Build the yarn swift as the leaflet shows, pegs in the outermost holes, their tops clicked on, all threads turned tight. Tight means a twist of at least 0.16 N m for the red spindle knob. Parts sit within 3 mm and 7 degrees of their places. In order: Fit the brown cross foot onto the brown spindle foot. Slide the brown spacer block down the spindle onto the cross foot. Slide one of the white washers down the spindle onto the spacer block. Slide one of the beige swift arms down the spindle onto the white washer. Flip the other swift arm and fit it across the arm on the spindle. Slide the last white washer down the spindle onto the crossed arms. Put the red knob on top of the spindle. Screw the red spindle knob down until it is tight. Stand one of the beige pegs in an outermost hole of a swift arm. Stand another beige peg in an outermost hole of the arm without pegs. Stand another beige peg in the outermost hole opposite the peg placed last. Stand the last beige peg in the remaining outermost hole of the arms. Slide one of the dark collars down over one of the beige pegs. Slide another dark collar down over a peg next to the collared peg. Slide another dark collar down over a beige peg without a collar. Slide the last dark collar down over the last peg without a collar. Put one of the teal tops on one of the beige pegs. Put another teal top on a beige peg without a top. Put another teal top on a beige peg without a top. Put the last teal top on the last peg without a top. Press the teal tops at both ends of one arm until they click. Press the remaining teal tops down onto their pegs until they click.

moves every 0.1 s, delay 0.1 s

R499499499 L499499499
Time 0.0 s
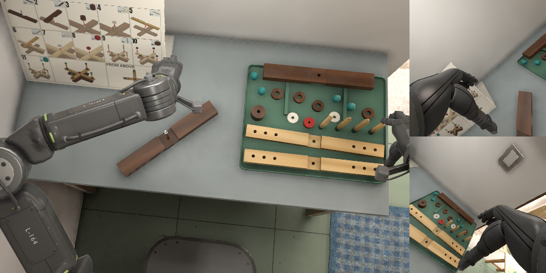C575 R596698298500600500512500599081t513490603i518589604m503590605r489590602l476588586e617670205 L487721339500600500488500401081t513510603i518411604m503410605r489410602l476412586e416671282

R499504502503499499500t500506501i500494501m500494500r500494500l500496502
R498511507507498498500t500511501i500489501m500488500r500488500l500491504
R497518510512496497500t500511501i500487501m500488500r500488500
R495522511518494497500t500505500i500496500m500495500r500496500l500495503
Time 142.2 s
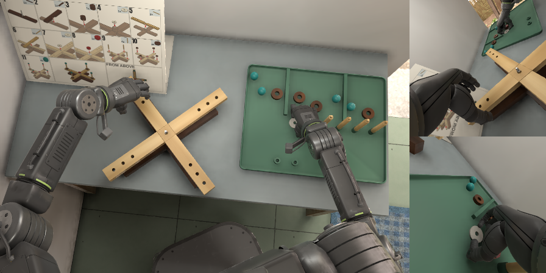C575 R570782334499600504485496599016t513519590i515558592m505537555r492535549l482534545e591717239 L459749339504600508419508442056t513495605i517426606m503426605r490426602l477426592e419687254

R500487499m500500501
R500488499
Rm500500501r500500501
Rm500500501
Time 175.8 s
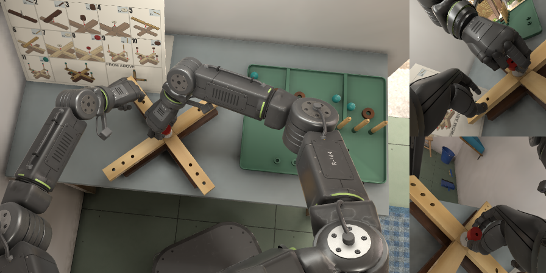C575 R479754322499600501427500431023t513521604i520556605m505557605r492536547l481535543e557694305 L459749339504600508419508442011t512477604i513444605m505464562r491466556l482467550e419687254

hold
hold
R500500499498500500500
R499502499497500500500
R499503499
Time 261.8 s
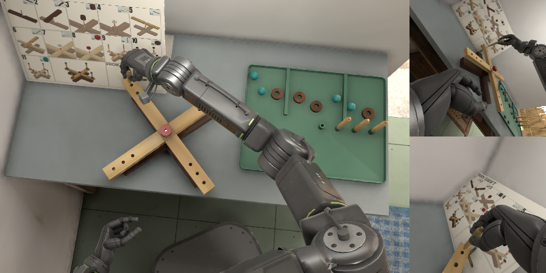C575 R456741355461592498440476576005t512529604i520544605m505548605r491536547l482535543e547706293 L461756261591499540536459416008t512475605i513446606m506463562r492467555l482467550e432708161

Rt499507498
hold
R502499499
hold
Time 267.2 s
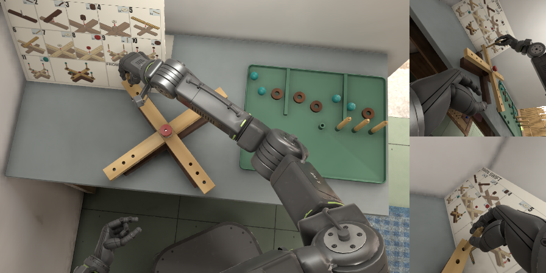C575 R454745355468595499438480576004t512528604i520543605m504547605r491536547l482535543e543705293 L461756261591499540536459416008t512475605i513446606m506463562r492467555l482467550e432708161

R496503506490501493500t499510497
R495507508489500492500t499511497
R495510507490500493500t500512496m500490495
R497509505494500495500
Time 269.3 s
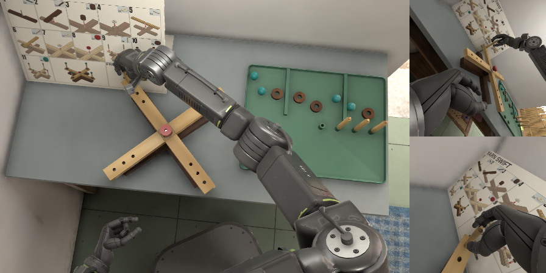C575 R453749357478597486437497578029t512518604i520560605m505560606r491535552l482534547e534698297 L461756261591499540536459416008t512475605i513446606m506463562r492467555l482467550e432708161

R501492499l500500501
R501479499i499501500r500500502l500500501
R505463499l501500501
R512448497r500500501
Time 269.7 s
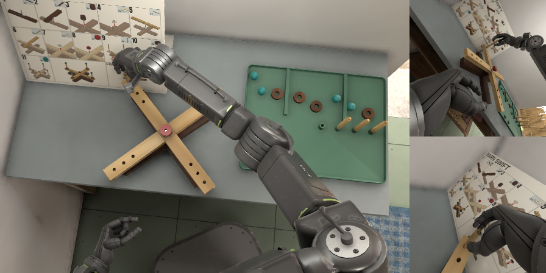C575 R453746357478597486437497578030t512518604i520561605m505560605r491534554l481534548e535698298 L461756261591499540536459416008t512475605i513446606m506463562r492467555l482467550e432708161

R528446494499501501500l501500501
R547455491498502501500r500499501e551507505
R563472488498503501500e563511499
R573487486498504501500l500499501
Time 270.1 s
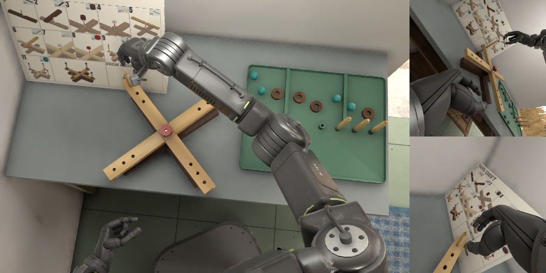C575 R461731356477596486439497579030t512518604i520561605m505560605r491534555l482533549e544699300 L461756261591499540536459416008t512475605i513446606m506463562r492467555l482467550e432708161

R577498485497504502500
R578504484
R578507484497503502500
R578508484498503501500
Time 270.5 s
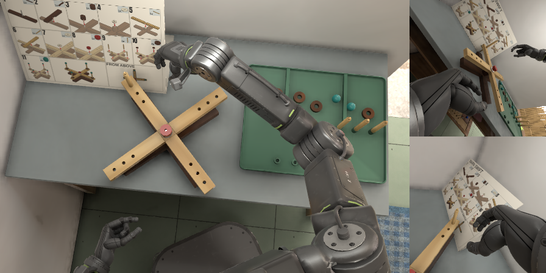C575 R484730352475596485442497581030t512518604i520561605m505560605r491534556l482532550e565703296 L461756261591499540536459416008t512475605i513446606m506463562r492467555l482467550e432708161

R578509484498504501500
R578509484498504501500
R578508484497503501500
R578508485497503501500
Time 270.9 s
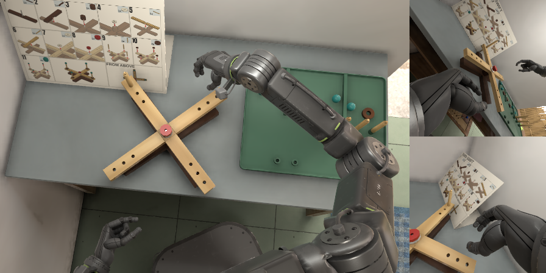C575 R508733347472595485446497584030t512518604i520561605m505560605r491534556l482532550e587703288 L461756261591499540536459416008t512475605i513446606m506463562r492467555l482467550e432708161

R578508485498503502500
R578508485498504502500
R578508484498504502500
R577508484498504501500
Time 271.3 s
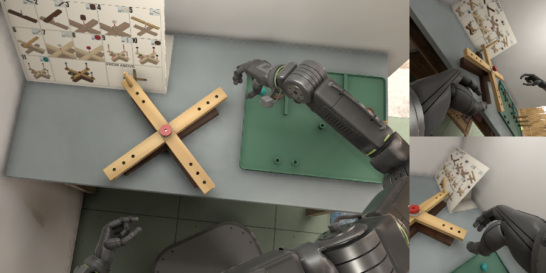C575 R532735343470594484449498586030t512518604i520561605m505560605r491534556l482532550e607695277 L461756261591499540536459416008t512475605i513446606m506463562r492467555l482467550e432708161

R576507485498504501500
R576507485498504501500e536455470
R576507486498504501500e527469466
R576508486499503501500
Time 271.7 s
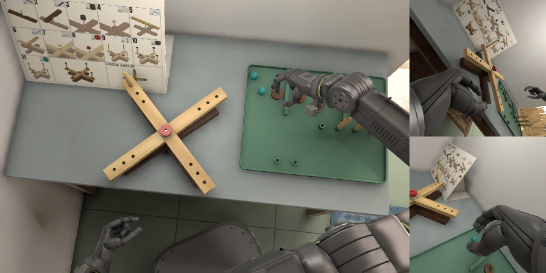C575 R555738338467593483453499588030t512518604i520561605m505560605r491534556l482532550e621680268 L461756261591499540536459416008t512475605i513446606m506463562r492467555l482467550e432708161

R577508486499504501500
R578508485499504502500
R578509484498504502500
R578511484498504501500
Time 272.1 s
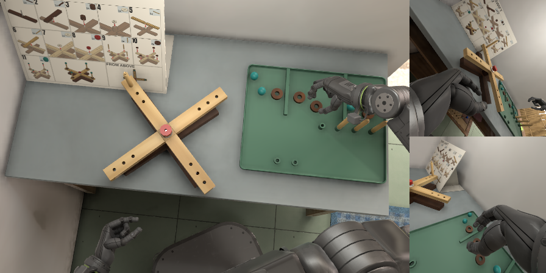C575 R578740334465592484456499590030t512518604i520561605m505560605r491534556l482532550e626678255 L461755261591499540536459416008t512475605i513446606m506463562r492467555l482467550e432708161

R568514486499503501500
R553517489499503501500
R534516492
hold
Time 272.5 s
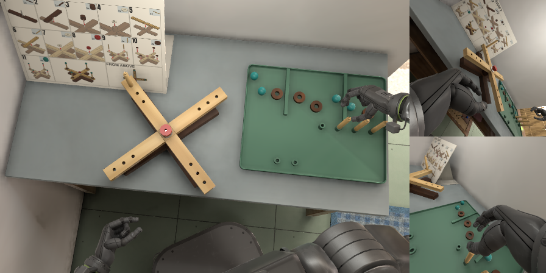C575 R598744330462591484459499591030t512518604i520561605m505560605r491534556l482532550e625683247 L461755261591499540536459416008t512475605i513446606m506463562r492467555l482467550e432708161

R507506497
R502502499
hold
hold
hold
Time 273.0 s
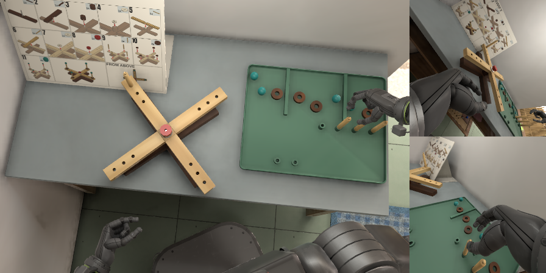C575 R602746330462591484460500592030t512518604i520561605m505560605r491534556l482532550e624684246 L461755261591499540536459416008t512475605i513446606m506463562r492467555l482467550e432708161

hold
hold
hold
R498499500
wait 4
R499506499e500499502
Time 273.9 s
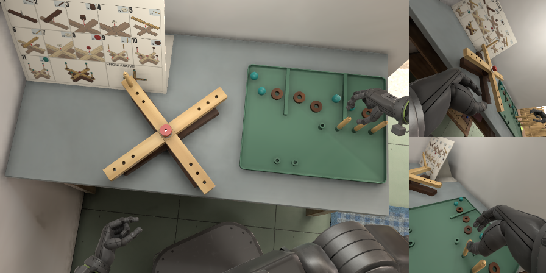C575 R601746330462591484460500592030t512518604i520561605m505560605r491534556l482532550e624684247 L461755261591499540536459416008t512475605i513446606m506463562r492467555l482467550e432708161

R499513499
R499522499
R499528499500500499500
R499530499
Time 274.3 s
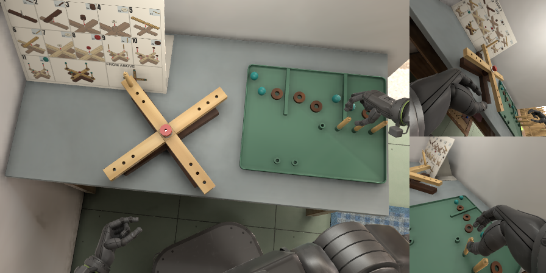C575 R601751330462591484460500592030t512518604i520561605m505560605r491534556l482532550e624685247 L461755261591499540536459416008t512475605i513446606m506463562r492467555l482467550e432708161

R499528499
R499523499
R499518499
R499511499
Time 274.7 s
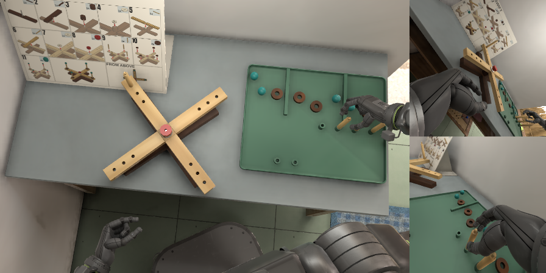C575 R601759330463591484460500592030t512518604i520561605m505560605r491534556l482532550e621690249 L461755261591499540536459416008t512475605i513446606m506463562r492467555l482467550e432708161

hold
hold
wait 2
Rt500502500i500498500m500497500
Rt500504500i500495500m500495500
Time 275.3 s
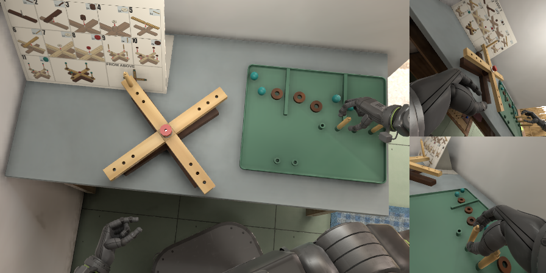C575 R601761330463591484460500592030t512518604i520561605m505560605r491534556l482532550e619691250 L461755261591499540536459416008t512475605i513446606m506463562r492467555l482467550e432708161

Rt500504500m500494500
Rt500504500i500495500m500494500
Rt500504500i500495500m500494500
Ri500495500m500494500
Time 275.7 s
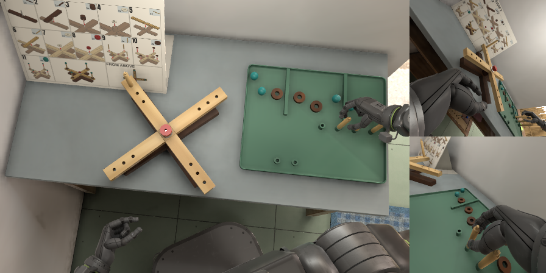C575 R601761330463591484460500592019t512523604i520555605m505553606r491534556l482532550e619691250 L461755261591499540536459416008t512475605i513446606m506463562r492467555l482467550e432708161

Rt500503500i500495500m500494500
Rt500504500i500495500m500494500
Rt500504500i500495500m500494499
Rt500504500i500495500m500495499
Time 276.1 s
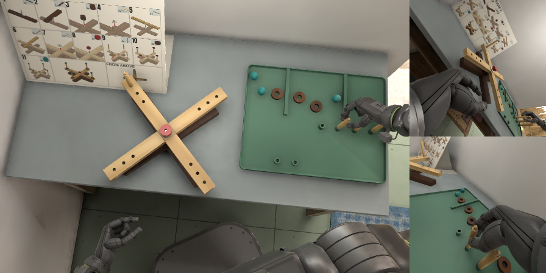C575 R601761329463591484460500592009t513526604i520549606m505546606r491534556l482532550e619691250 L461755261591499540536459416008t512475605i513446606m506463562r492467555l482467550e432708161

Rt500501499i500499499m500498499
Rt501507498i500498499m499497498r500500499l500500499
Rt501513496i499496498m499495497r500500497l501500498
Rt502515496i499494498m499493497
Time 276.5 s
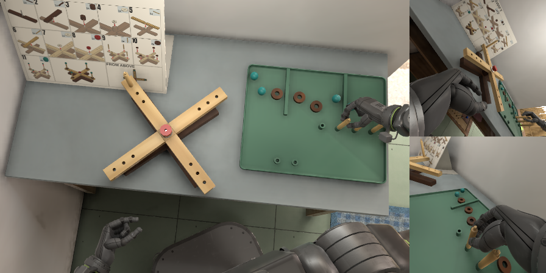C575 R601761330463591484460500592007t513527604i520548605m505545605r491533555l482532550e619691250 L461755261591499540536459416008t512475605i513446606m506463562r492467555l482467550e432708161

R500498500t501513496l501500498
R499489500i498493497r500500498l501500498
R499478499i498492497m500493496r500500498
R496460498t502512496r500500498l500500498
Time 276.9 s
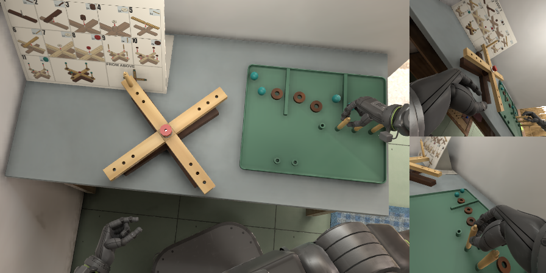C575 R601760330463591484460500592005t512529604i520548605m505544606r492533552l483533547e620691250 L461755261591499540536459416008t512475605i513446606m506463562r492467555l482467550e432708161

R490447497500498501500
R474445495500496501500i498491497m500496498r500500498l500500498e517470489
R456452491501493501500t503512496i498490496m500501501r500500498e513475492
R440466489501490502500t503511497i498490497m500498500r500501498l500501498e509482497
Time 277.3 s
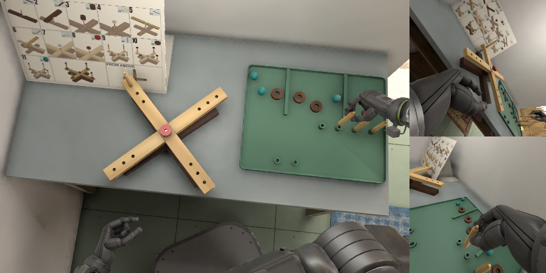C575 R597746329463592483458500591001t512530604i520548606m505539602r492533550l482533545e624684246 L461755261591499540536459416008t512475605i513446606m506463562r492467555l482467550e432708161

R430479486501489502500e505489503
R426489486501488503500e502494510
R424494485502488503500t503512496i497489496m499497499r500501499l500501499e500497517
R424497485502488503500e499497523
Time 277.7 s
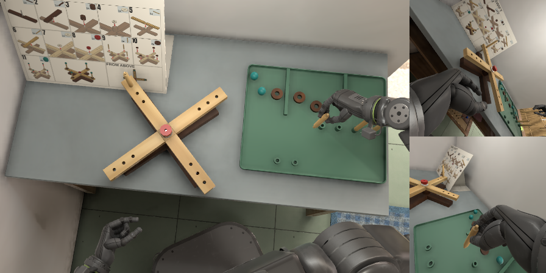C575 R577739325464591480448498586001t512530604i520548606m505538603r492534548l482534543e627679246 L461755261591499540536459416008t512475605i513446606m506463562r492467555l482467550e432708161

R424498485502488503500
R424498485501488503500
R424498485501488503500t504512496i498488496r500501499l500501500
R424498485502488503500
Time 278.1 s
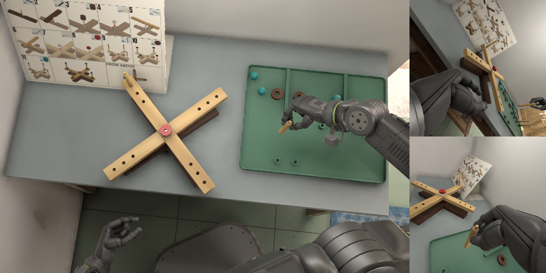C575 R554739321465591477438496578000t511530604i519548606m504537603r492535548l482534543e626678255 L461755261591499540537459416008t512475605i513446606m506463562r492467555l482467550e432708161

R424498485502488503500
R424498485502488503500
R424497485502487503500
R423497485502487503500
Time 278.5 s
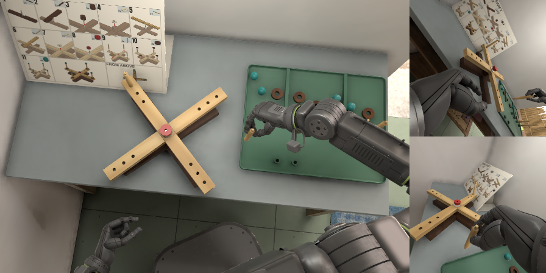C575 R531739316466590474429493570000t511530604i520548606m504537603r492536547l482535543e620685265 L461756261591499540537459416008t512475605i513446606m506463562r492467555l482467550e432708161

R423497485502487503500
R423498486501488503500
R423498485501488503500
R423498485501488503500
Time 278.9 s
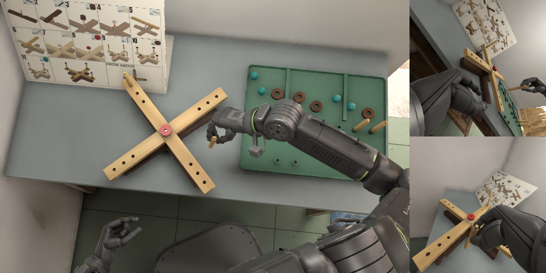C575 R508738312467590470420490560000t511530604i520548606m504537603r492536547l482535543e606700271 L461756261591499540537459416008t512475605i513446606m506463562r492467555l482467550e432708161

R423498485501488503500
R423497485501488503500
R423497485501487503500e430522517
R423498485502487503500
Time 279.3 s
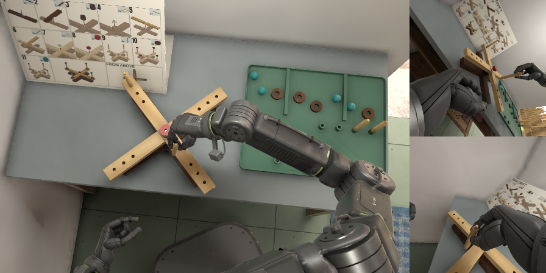C575 R484738307468589466414488549000t511530604i520548606m504537603r492536547l482535543e587710277 L461756261591499540536459416008t512475605i513446606m506463562r492467555l482467550e432708161

R423498485502487503500t505512496i498488495
R424499485502488503500
R428501485501489502500
R441506488501491502500
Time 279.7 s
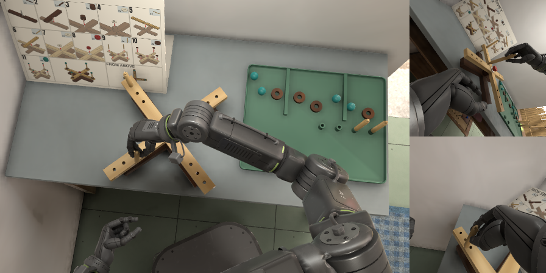C575 R461738303471588463408485537000t512530604i520548606m504537603r492536547l482535543e566714282 L461756261591499540536459416008t512475605i513446606m506463562r492467555l482467550e432708161

R457510491501493501500
R475509494501496501500
hold
hold
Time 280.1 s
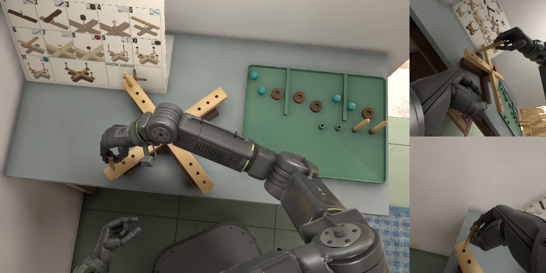C575 R448741300473588461406484530000t512530604i520548606m504537603r492536547l482535543e551714283 L461756261591499540536459416008t512475605i513446606m506463562r492467555l482467550e432708161

Rt505508498i498490496m501500500
R501500500t504505499i498492497m501502501
Rr500500501l501499501
hold
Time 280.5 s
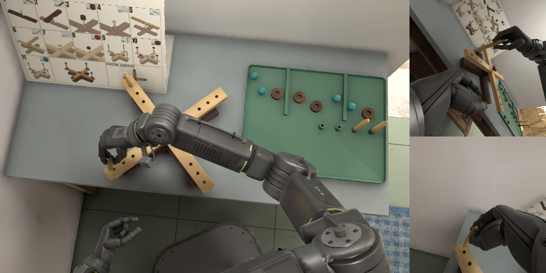C575 R447741300472588461406484530002t513528605i521547606m505538603r492536547l482535543e550714283 L461756261591499540536459416008t512475605i513446606m506463562r492467555l482467550e432708161

Rr500500502l500499502
R502500500
hold
hold
R502499499
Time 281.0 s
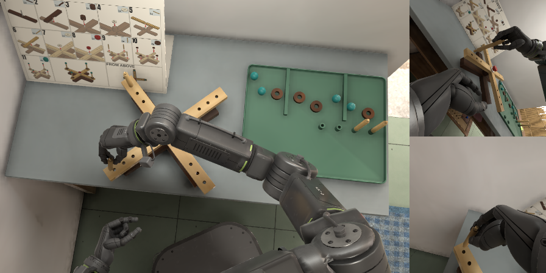C575 R447741300472588461406484530002t513528605i520547606m505538604r492536549l482534545e550714283 L461756261591499540536459416008t512475605i513446606m506463562r492467555l482467550e432708161

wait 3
R501501501499500498500
R500502502498500496500
R500502502498499495500
R499502502498499495500
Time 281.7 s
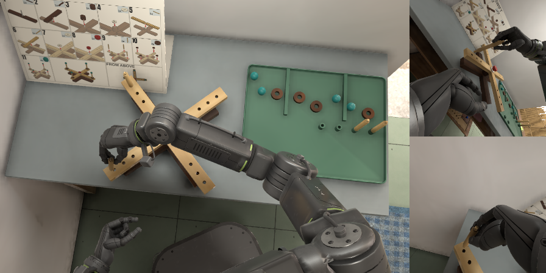C575 R447741300474588461406485530002t513528605i520547606m505539604r492536549l482534545e550714284 L461756261591499540536459416008t512475605i513446606m506463562r492467555l482467550e432708161

R500504501
R500506500499500497500
R501507499
R501506499
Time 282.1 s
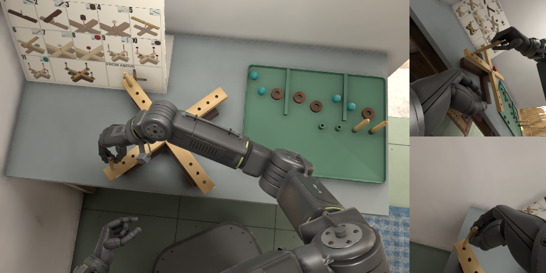C575 R447743301478588459405490530002t513528605i520547606m505539604r492536549l482534545e548713285 L461756261591499540536459416008t512475605i513446606m506463562r492467555l482467550e432708161

R502504500501500499500
R502502500502500498500
R498501498505500494500
R494501495508500490500
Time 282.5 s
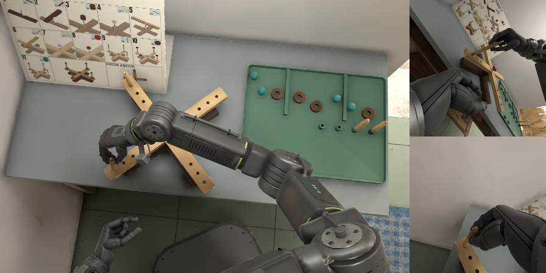C575 R447744301479589459405491530002t513528605i520547606m505539604r492536549l482534545e547713285 L461756261591499540536459416008t512475605i513446606m506463562r492467555l482467550e432708161

R492505493509500489500
R492510493508500490500
R495510495505500493500
hold
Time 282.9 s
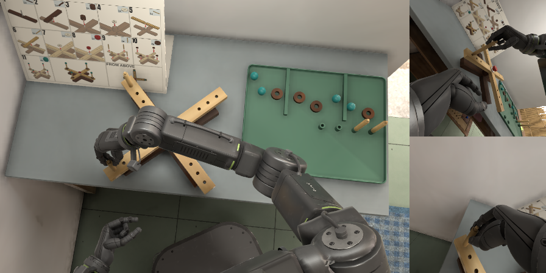C575 R445746299489594467404499529002t513528605i520547606m505539604r492536549l482534545e544712285 L461756261591499540536459416008t512475605i513446606m506463562r492467555l482467550e432708161

hold
hold
hold
Rt501504499i499497499
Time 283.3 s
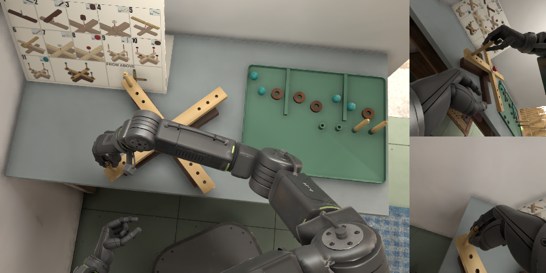C575 R445748299492595469404502529002t513528605i520547606m505539604r492536549l482534545e542711285 L461756261591499540536459416008t512475605i513446606m506463562r492467555l482467550e432708161

Rt500501500i500499500
Rt500499500i500501500m500501500
Rt500498500i500501500m500502500
Rt500498500i500502500m500503500
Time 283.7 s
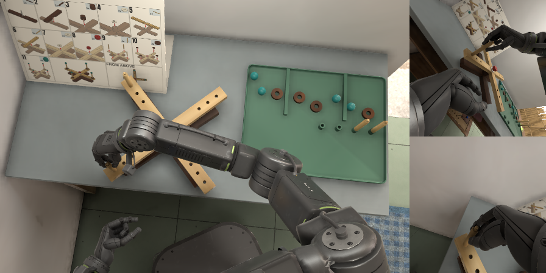C575 R445748299492595469404502529005t513527605i520549606m505539604r492536549l482534545e542711285 L461756261591499540536459416008t512475605i513446606m506463562r492467555l482467550e432708161

Rt500497500i500503500m500504500
Rt500493499i500508499m500514501r500500502l500500501
Rt500490499i499511499m500518501r500500503l500500502
Rt500493499m500515501l500500503
